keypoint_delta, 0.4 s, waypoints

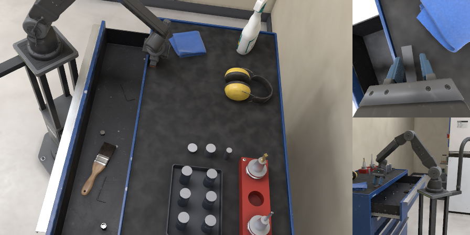R 42 1143 1031, 10 84 53, 98 0 -19, 39. Camera 2084, 9 84 53, 99 -10 0

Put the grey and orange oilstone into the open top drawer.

R502506501504502496495501499
